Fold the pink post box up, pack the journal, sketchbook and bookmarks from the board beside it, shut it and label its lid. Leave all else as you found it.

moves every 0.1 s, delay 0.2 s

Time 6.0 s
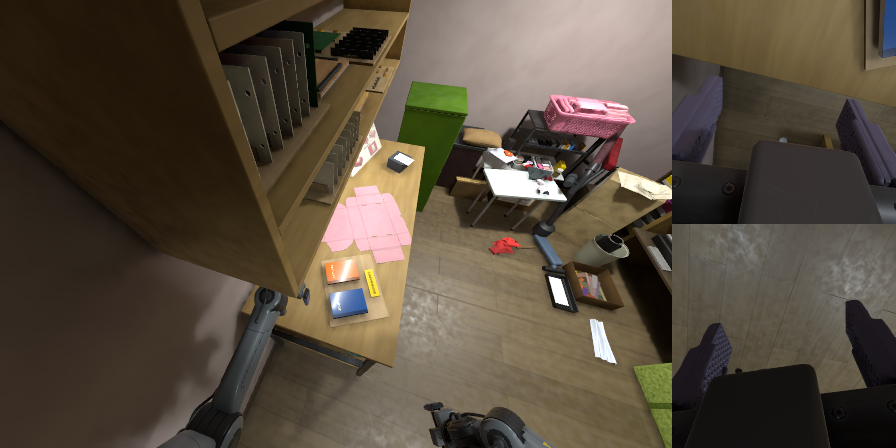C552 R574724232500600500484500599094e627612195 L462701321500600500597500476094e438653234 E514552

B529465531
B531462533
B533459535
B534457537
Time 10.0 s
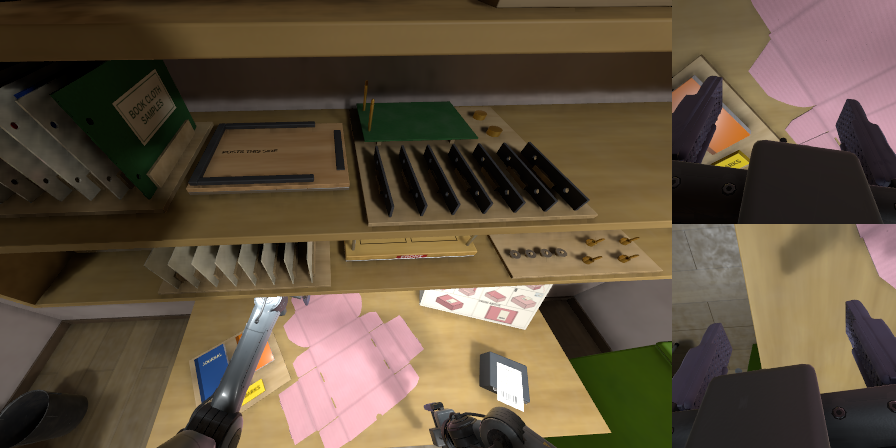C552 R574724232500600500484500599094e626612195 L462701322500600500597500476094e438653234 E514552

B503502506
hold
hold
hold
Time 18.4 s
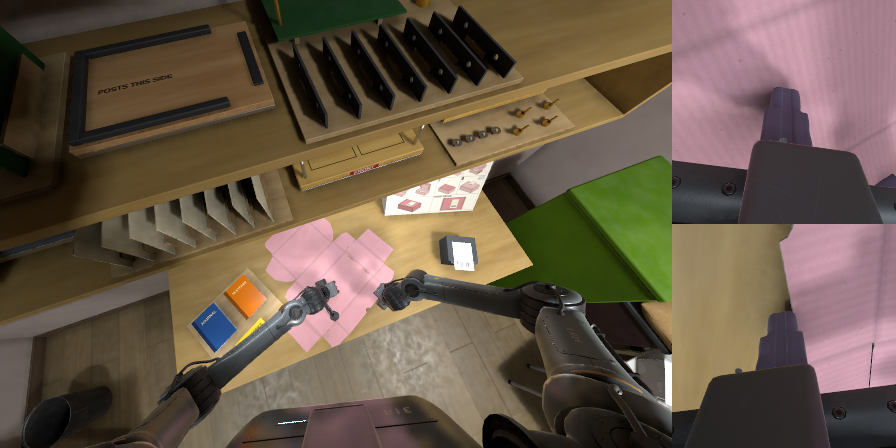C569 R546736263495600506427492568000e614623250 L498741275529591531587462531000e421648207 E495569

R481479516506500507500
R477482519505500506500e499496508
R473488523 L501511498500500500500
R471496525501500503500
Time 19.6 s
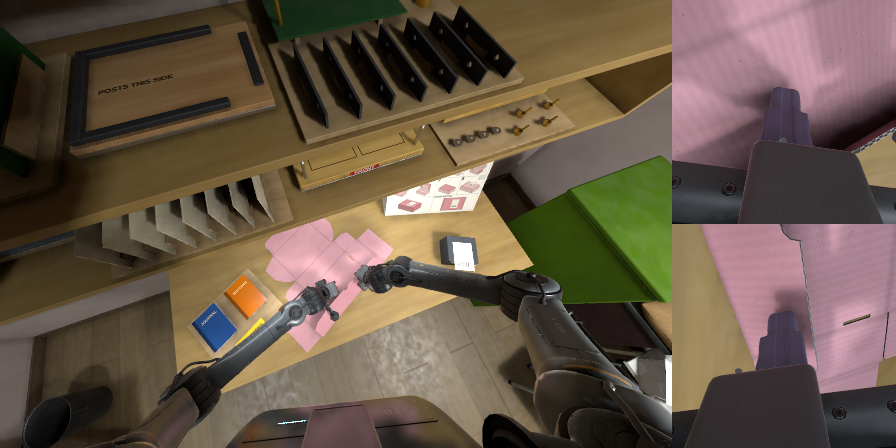C569 R525733283481597517429475566000e603626257 L498741275529590531587461531000e421648206 E495569

R498515504
R499511502
R504498498499501499500
R509482493499501498500
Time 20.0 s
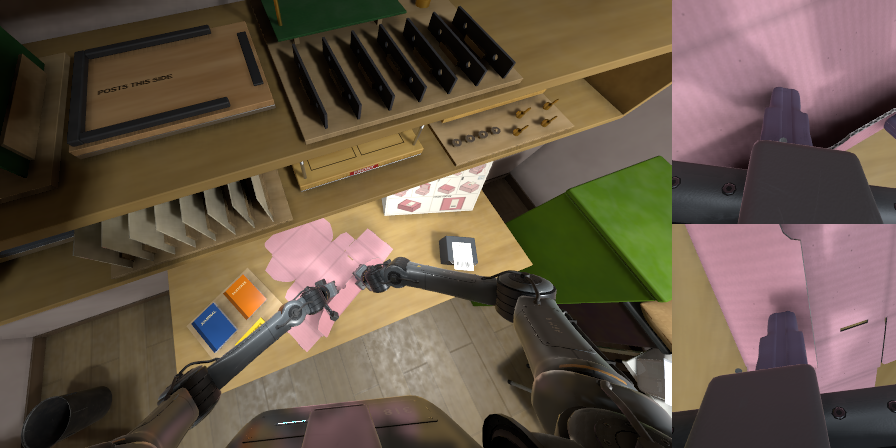C569 R524735284481597518429474566000e602627257 L498741275529590531587461531000e421648206 E495569

R515468487499500498500
R518462484498500498540
R516471482499500499540e522484496
R512483482500500500540
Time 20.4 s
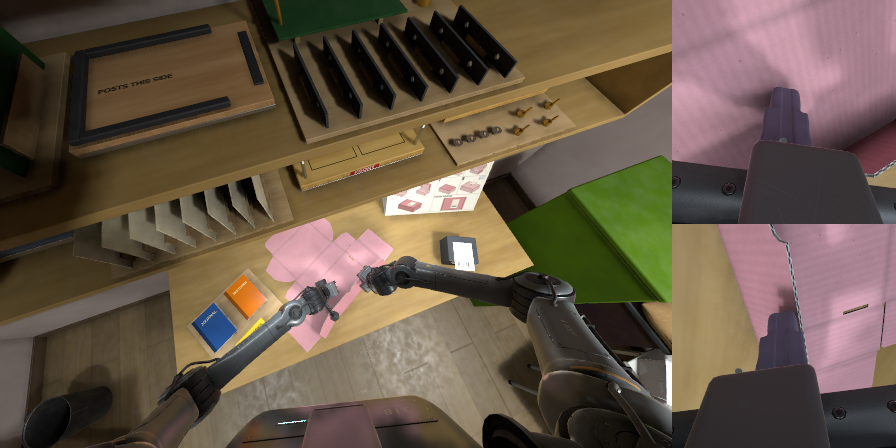C569 R529723279483597516429477567000e611622255 L498741275529590531587461531000e421648206 E495569

R512494481500500500540
R512500483501500501540
R509502488500500501531
R505501496500500500500
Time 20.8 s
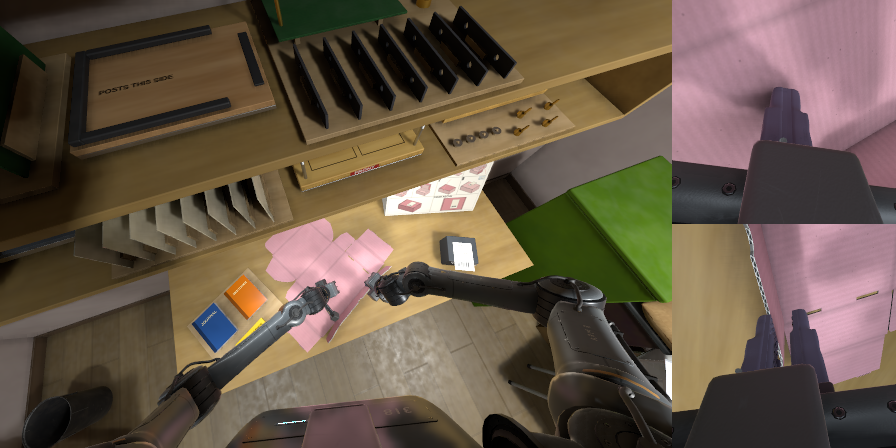C569 R534719271482597516429476566029e618618252 L498741275529590531587461531000e421648206 E495569

hold
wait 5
R501501499
hold
R501501499
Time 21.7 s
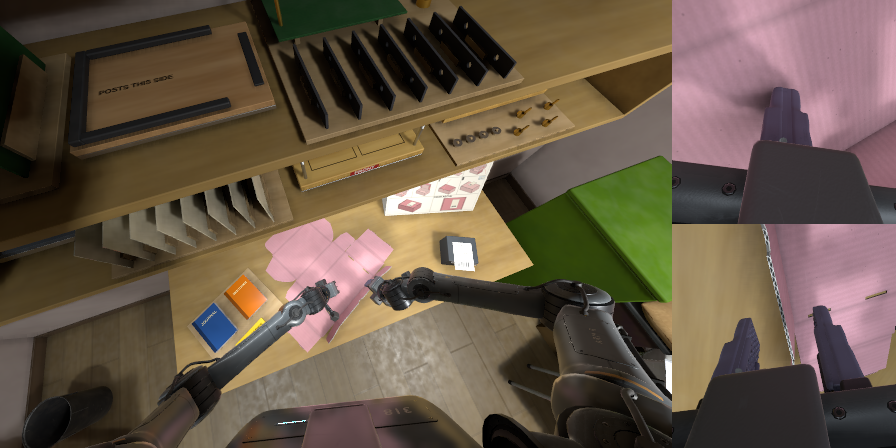C569 R535719270482597517429476566046e618618251 L498741275529590531587461531000e421648206 E495569

hold
hold
R499512503501500501500
R497524505502499502500
R496528505502499502500
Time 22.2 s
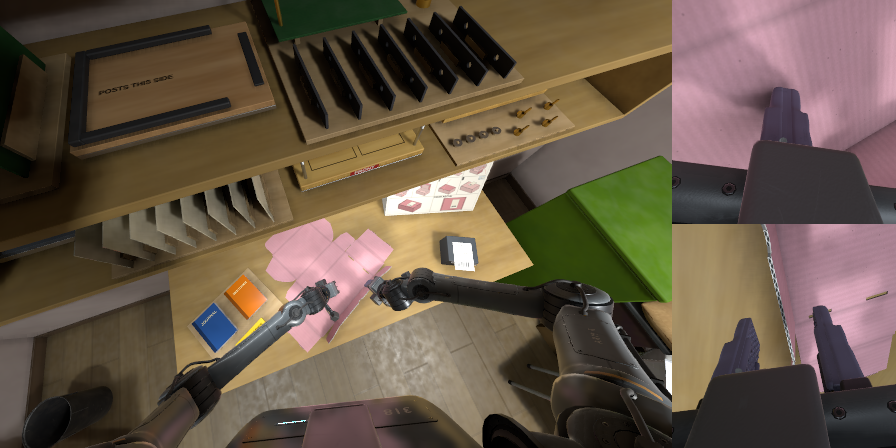C569 R535720270482597517429475566046e618619251 L498741275529590531587461531000e421648206 E495569

R497525505502499502460
R499515503501499501460
R501505501500500500460
hold
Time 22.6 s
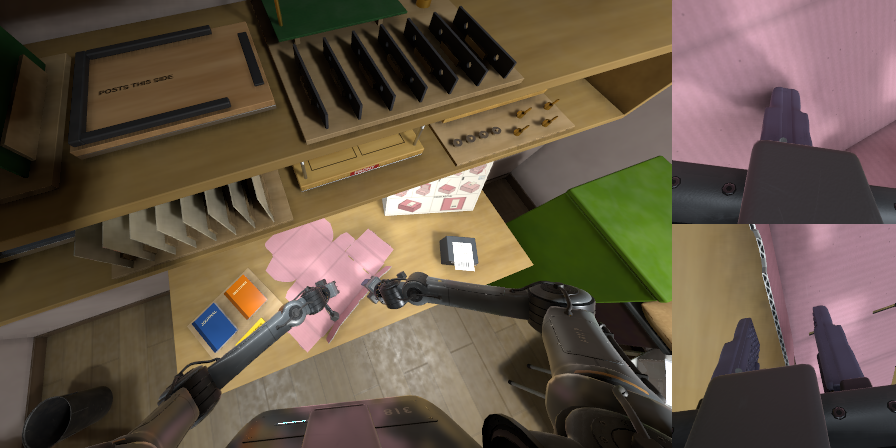C569 R533732273479596519429472564046e614623251 L498741275529590531587461531000e421648206 E495569

R501500500500500500467
hold
hold
hold
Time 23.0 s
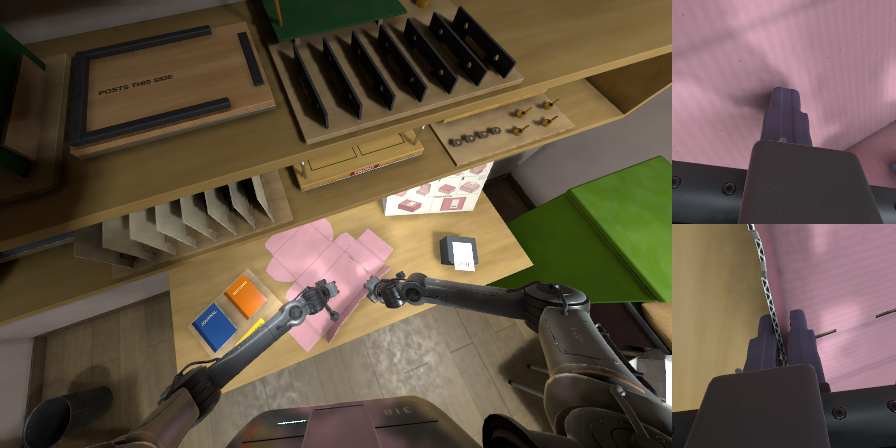C569 R533732273479596519429472564007e613623251 L498741275529590531587461531000e421648206 E495569

hold
hold
L501510498
L501503499500499501500
L501495499500498501500
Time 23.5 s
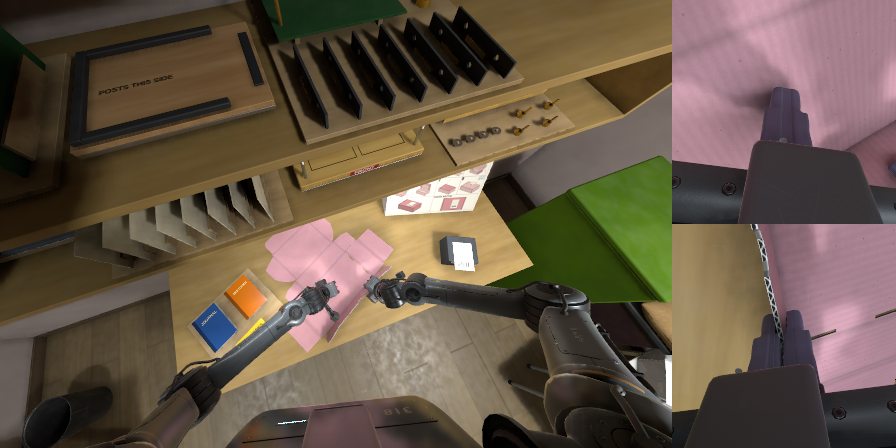C569 R533732273479596519429472564007e613623251 L498741275529590531587461531000e421648206 E495569

L501491500
R501500499 L501490500
R502499493500502500500 L502494497500502500500
R504499486500505500500 L505499492500504500500
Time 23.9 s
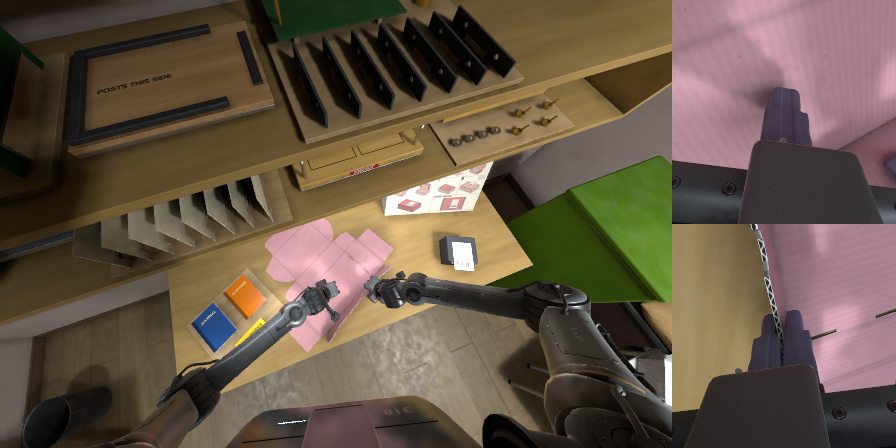C569 R533732273479596519429472564007e613623251 L498738275528591531587462532000e420648205 E495569

R506500480500507500500 L507501487500506500500
R506500477500507500500 L508501486500508500500
R507500476500508500500 L508500486500509500500
R507500475500508500500 L508500485500508500500e496499502
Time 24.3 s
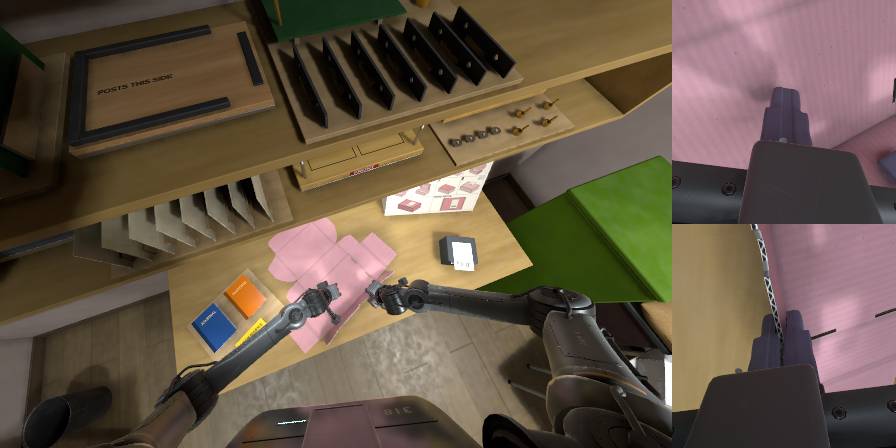C569 R535731267481596521434472570007e616623246 L500737271530591529589462526000e420647205 E495569

R507501475500508500500 L509501485500508500500
R506501477500508500500e504501492 L509501487500508500500
R505501480500506500500 L507503488500507500500
R504502484500505500523 L505506490500505500500
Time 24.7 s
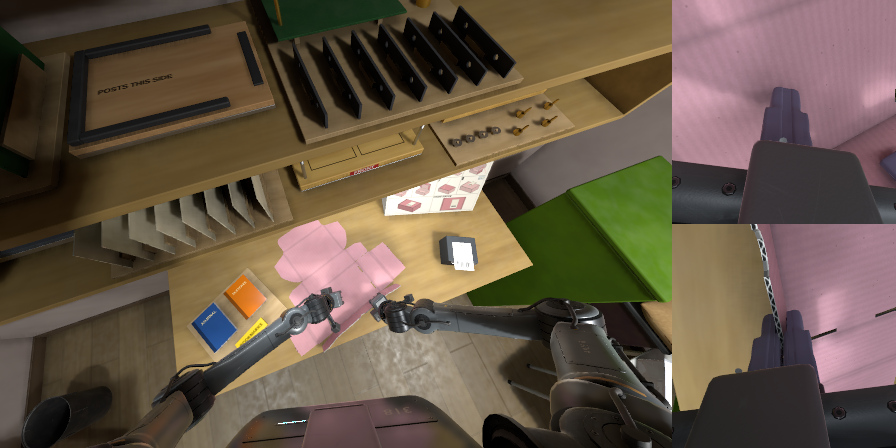C569 R538731256483596523444472578007e619624241 L504737265534591525591462514000e419647205 E495569

R502502491 L503508494500503500500
L502509499
L500509501
R500496499 L499509501
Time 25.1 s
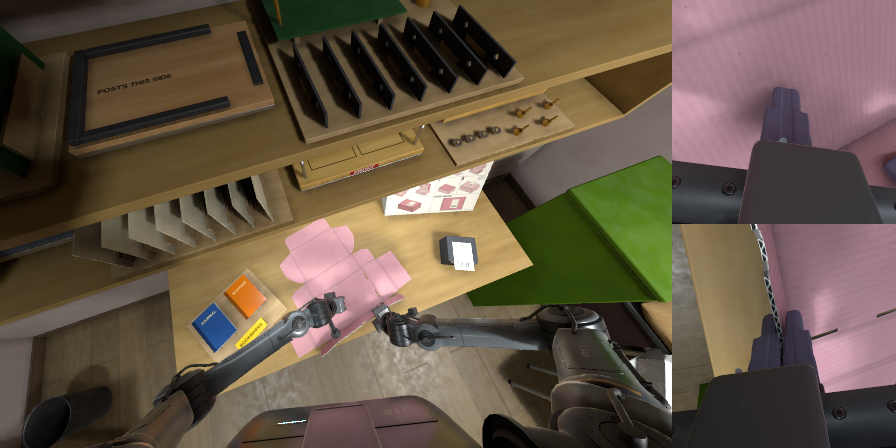C569 R539732250485596524449472581007e619624239 L506740261535591523592462508000e420647205 E495569

R505478495500501500500 L499509500
R513462493500504501471
R528467500499514505500
R541482508498524508500
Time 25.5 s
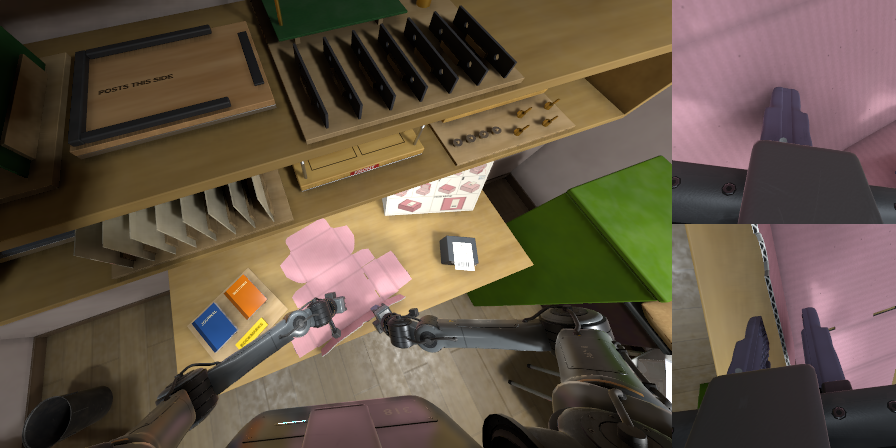C569 R540725249485596524450472582030e625619238 L506741261536590523592461508000e420647205 E495569

R544495513498526509500
R539501514498523508500
R530502512499517506500
R521501508499512504500
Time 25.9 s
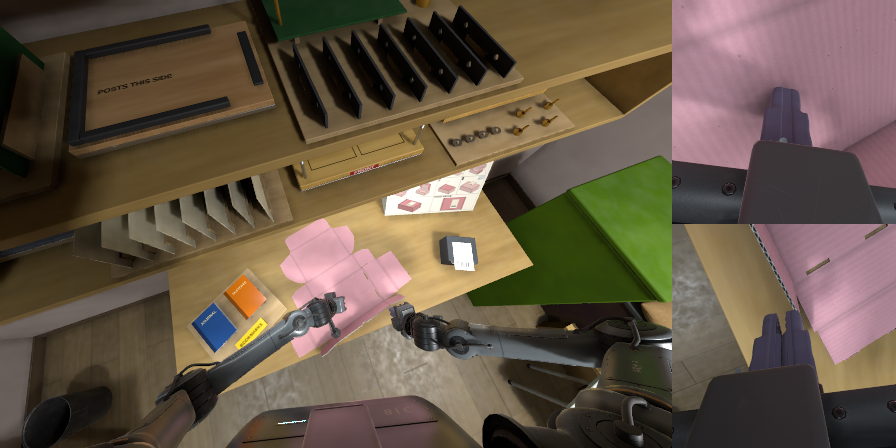C569 R557719252482595527483470594000e636607232 L506741261536590523592461508000e420647205 E495569

R511501504499507502500
hold
hold
hold
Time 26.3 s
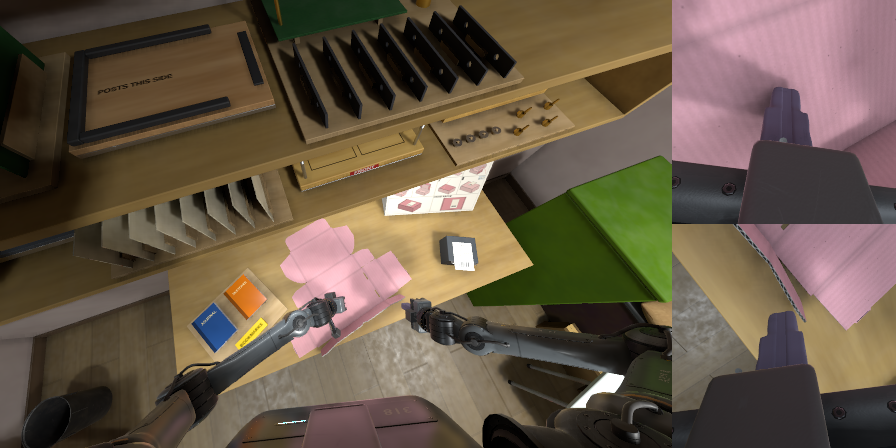C569 R564719255482594528499471596000e638604230 L506741261536590523592461508000e420647205 E495569

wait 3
R500500500
hold
hold
R502518500504500502500
R503536502506500504500e487522500
R500539505504500503500
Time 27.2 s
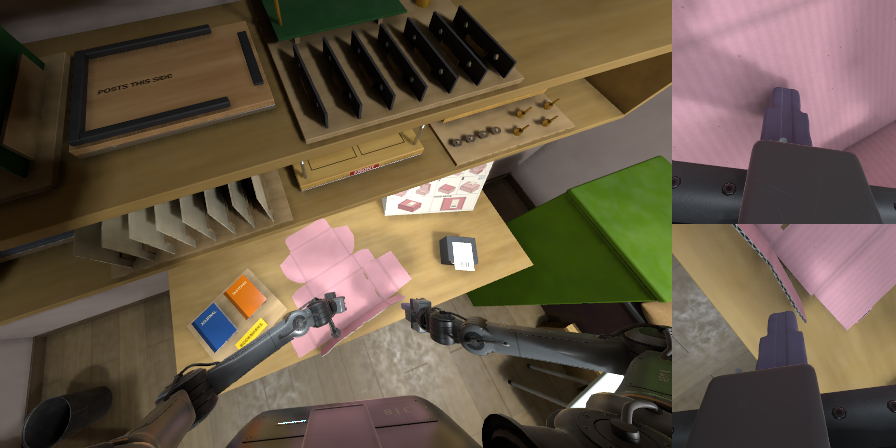C569 R564720256481594529499470595000e637606230 L506741261536591523592461508000e420647205 E495569

R498533513
R496521515500499501500
R495508517497499503500
R491502522491498504500
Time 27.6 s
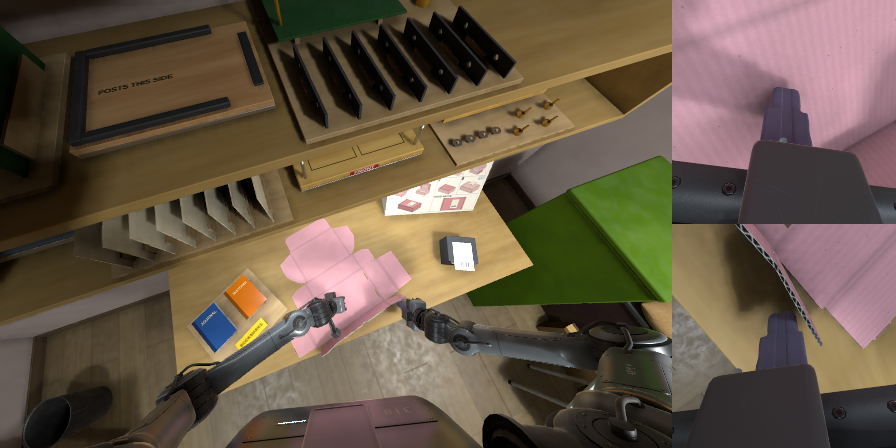C569 R563736259478591534500465594000e630615232 L506741261536590523592461508000e420647205 E495569

R484500526486497505500
R476499523483497503500
R472499515482498499500
R468499506483498494500e469513533
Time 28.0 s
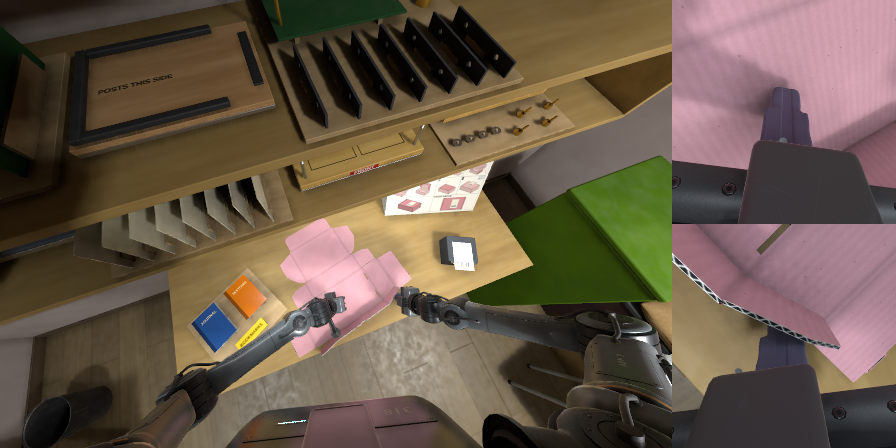C569 R558737268471594519499480598000e626616241 L506741261536591523592461508000e420647205 E495569

R468499497485498490500e463516532
R471500488491499486500
R476500482497500484500
R482501478502500486500
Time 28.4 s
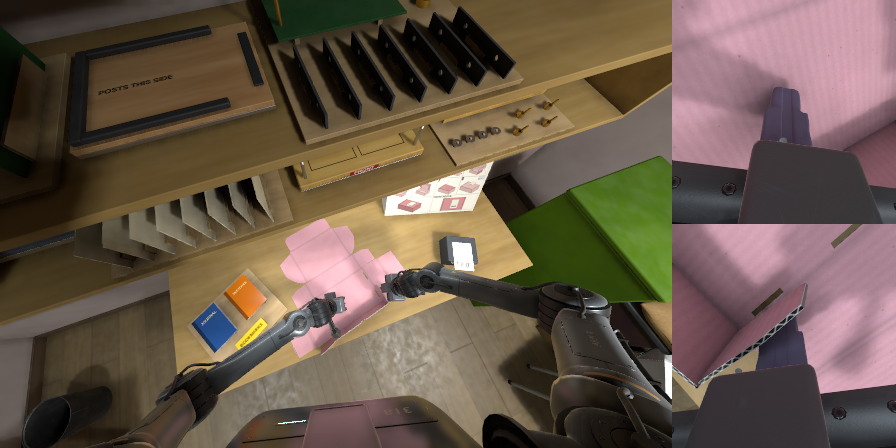C569 R544737270481598496496503600000e612623253 L506741261536591523592461508000e420647205 E495569

R487502478504499489500
R494501479503499494500
R497500485
R501500490
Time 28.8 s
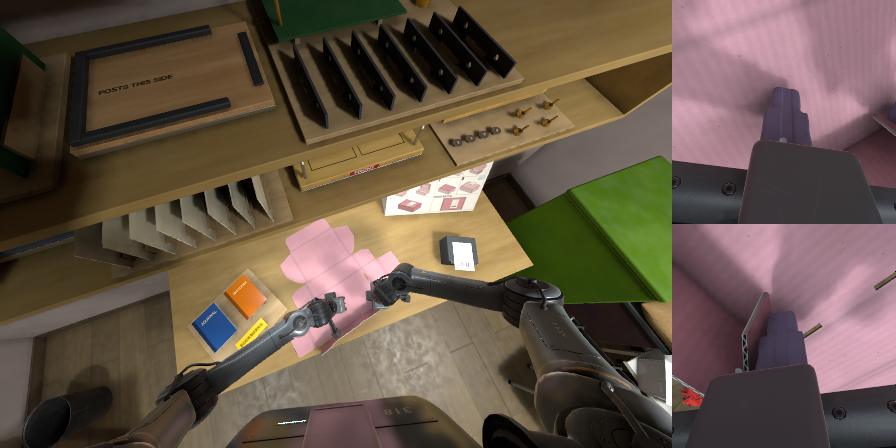C569 R537738261499600499496501600000e604628253 L506741261536590523592461508000e420647205 E495569

R501497498
R503485511
R507470522
R513459526e515480513
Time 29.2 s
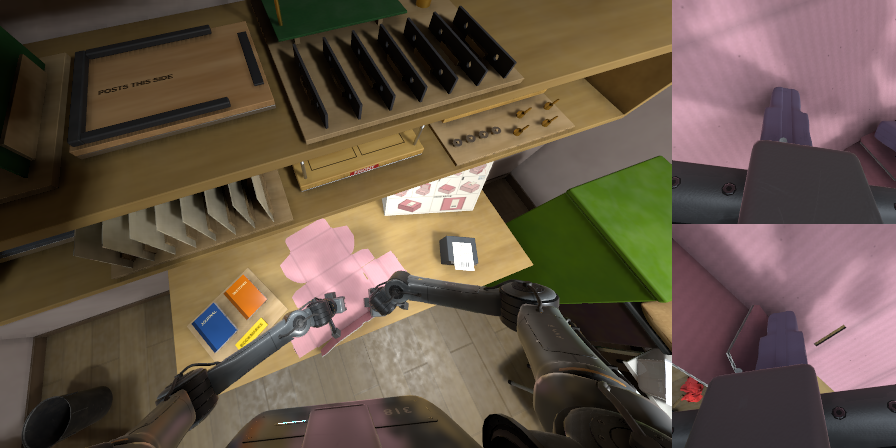C569 R537736259500600500495500600000e605628253 L506741261536590523592461508000e420647205 E495569

R520457527500503499500
R525468536500515499500
R525483545499527500500
R515501551499532500500
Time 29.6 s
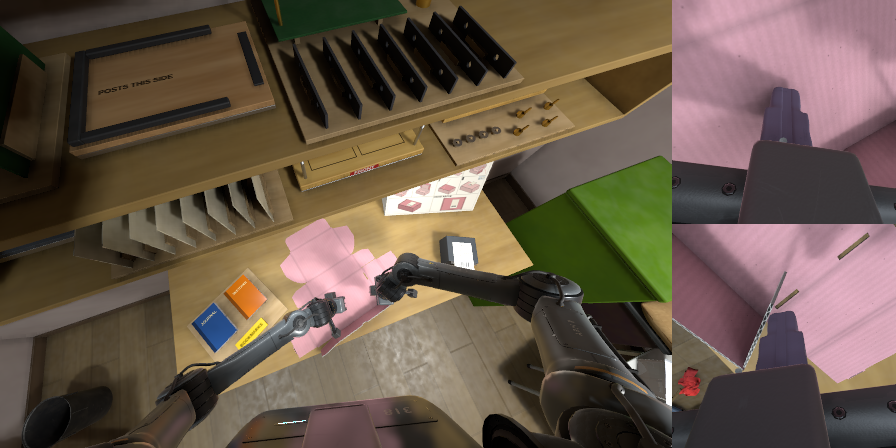C569 R543719270500600500500500600000e612619257 L506741261536590523592461508000e420647205 E495569

R502514553500533500500
R492523552500533500500
R491526550500533500500
R490526543500530500500
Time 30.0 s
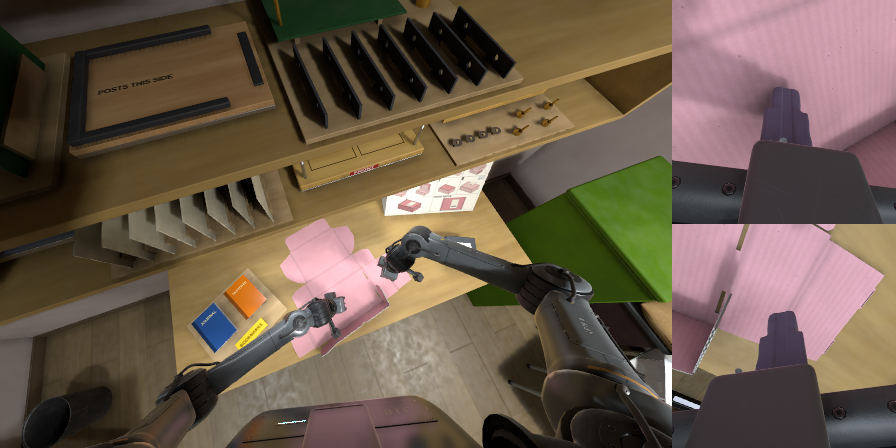C569 R548721293500600499547501588000e605621261 L506741261536590523592461508000e420647205 E495569

R493526534501526499500
R495523523501519499500
R497518514501513500500
R499509507501507500500
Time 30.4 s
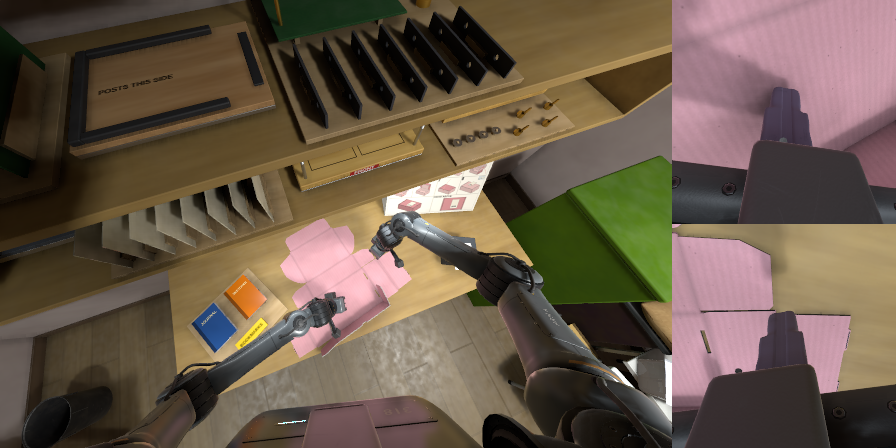C569 R544733310500600499580501561000e589626266 L506741261536590523592461508000e420647205 E495569

R500503501
hold
hold
R501508500
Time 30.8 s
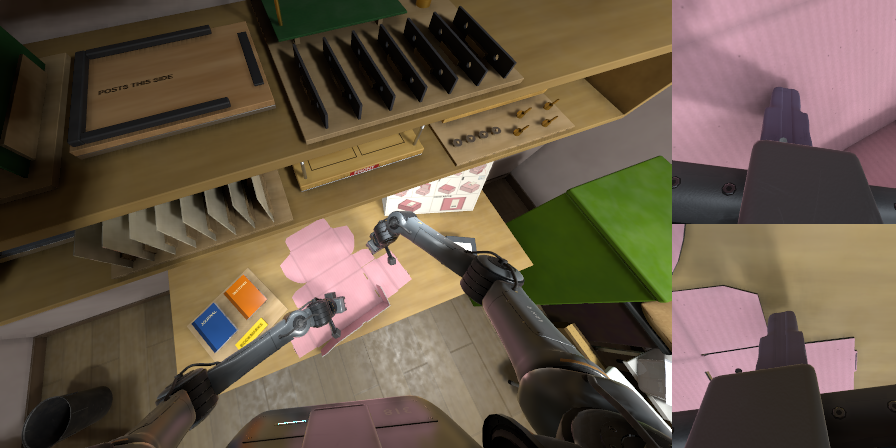C569 R543737313500600500585500553000e586627266 L506741261536590523592461508000e420647205 E495569

R501515500
R499514498
R498509498
R496505497
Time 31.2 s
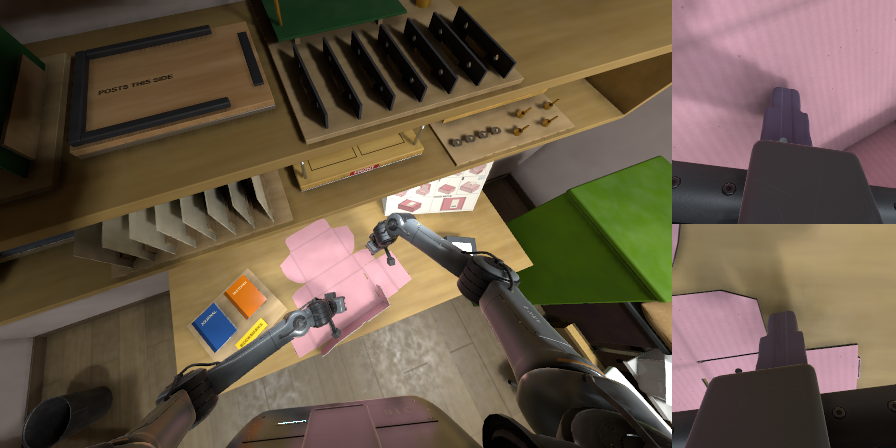C569 R543741313500600500584500554000e583628266 L506741261536590523592461508000e420647205 E495569

R494502496
R493502495
R494501496
R494500495
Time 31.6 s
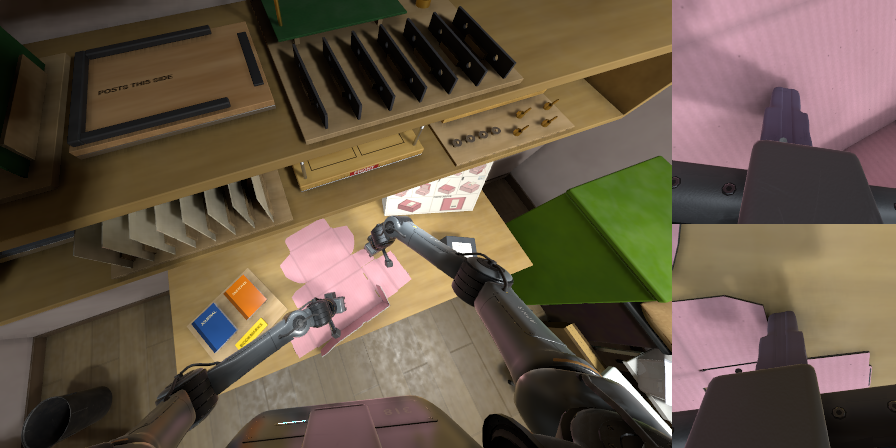C569 R541742311500600500584500553000e582629265 L506741261536591523592461508000e420647205 E495569

R494498495e501498502
R494494495498499503500
R493490495497499505500
R491487494495500507500
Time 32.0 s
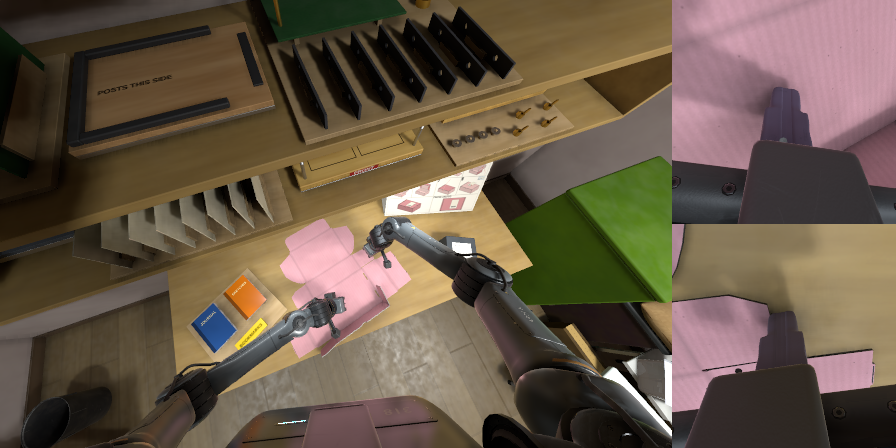C569 R541741311501600501585499553000e583628266 L506741261536591522592462508000e420647205 E495569

R490484493494500508500
R486482490494499509500
R483481488494499509500
R478483485496500507500
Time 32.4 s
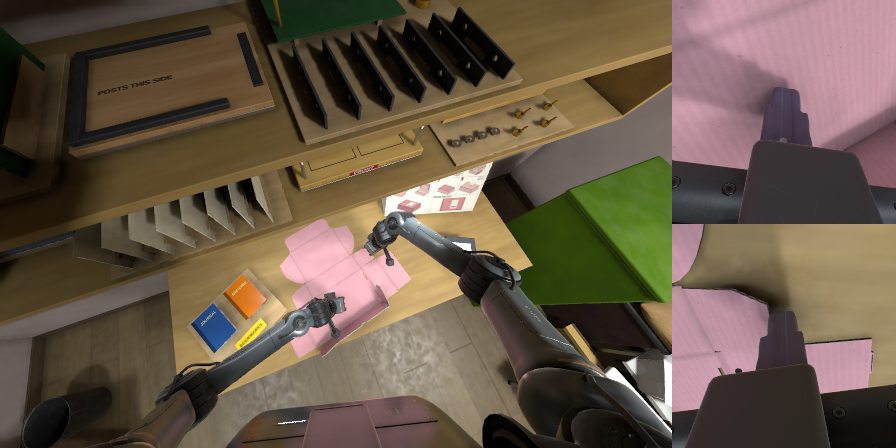C569 R539735310493600495584509553000e587627266 L506741261536591522592462508000e420647205 E495569

R474487483
R470493480
R469500480
R475502484
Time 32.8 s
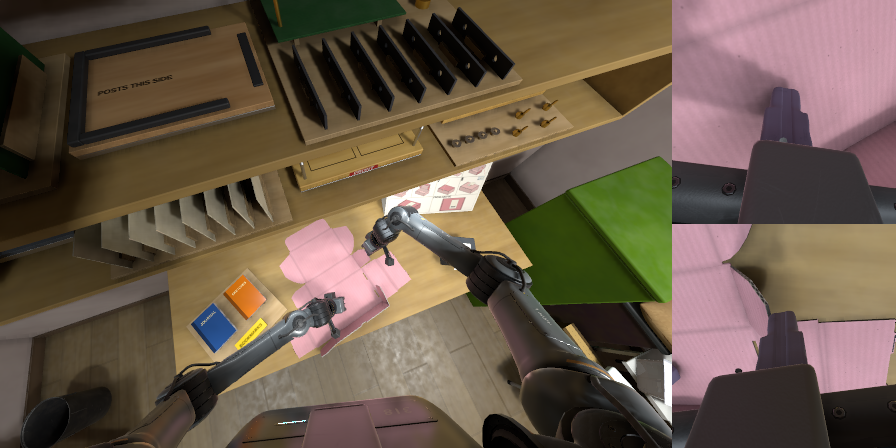C569 R531727305486599491583517552000e588628265 L506741261536591523592462508000e420648205 E495569

R477507485
R478513485
R482517487
R486519490
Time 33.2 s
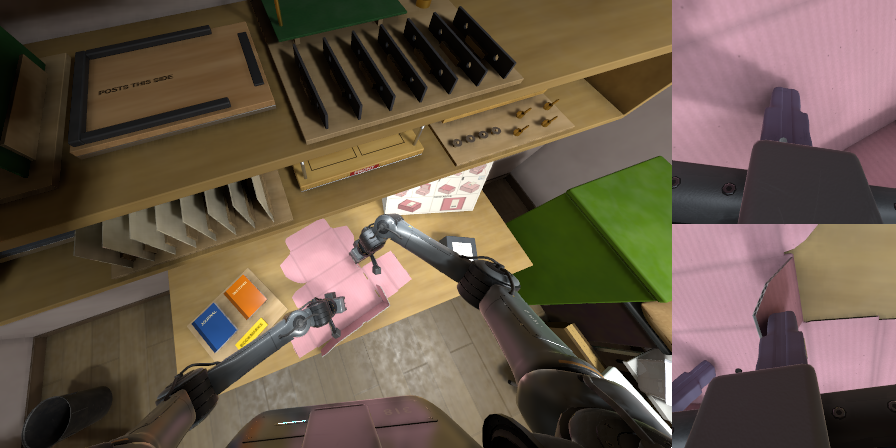C569 R520729298485598491583517553000e583631263 L506741261536590523592461508000e420647205 E495569

R490519493
R494518496
R497516498
R499509499
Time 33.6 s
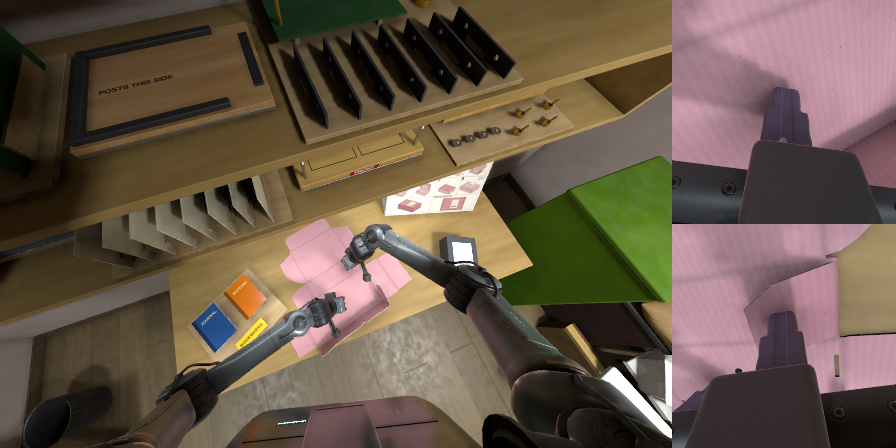C569 R514738294485598490583518553000e576633261 L506741261536590523592461508000e420647205 E495569

R501502500
R504489502
R509473505e520493506
R514459509501500498500e526488508
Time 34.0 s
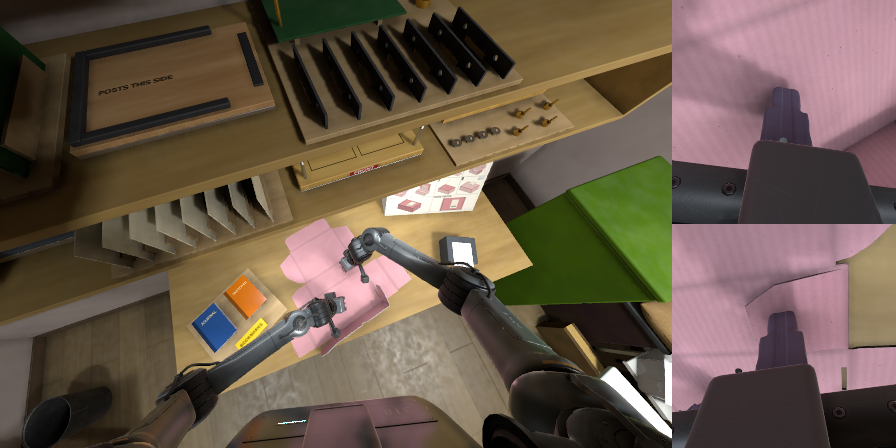C569 R513739294485598490583518553000e577634261 L506741261536590523592461508000e420648205 E495569

R516455510502500497500e523487508
R511471506
R505490503
hold
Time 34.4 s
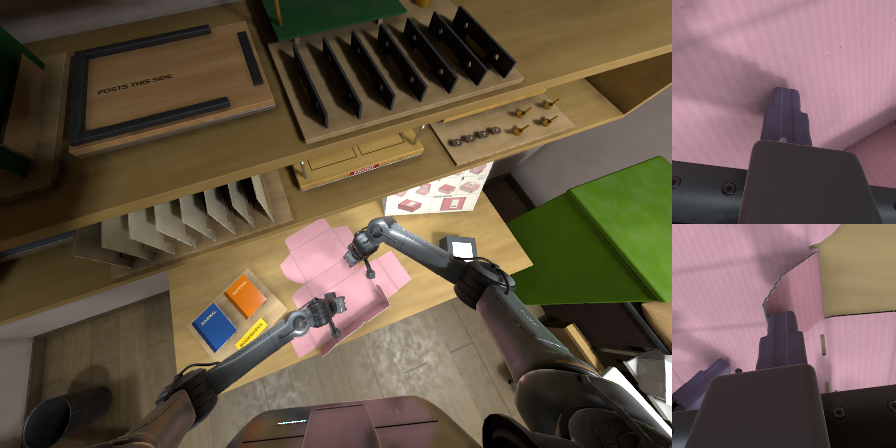C569 R519723297488599493584514553000e586629264 L506741261536590523592461508000e420647205 E495569

hold
hold
hold
hold
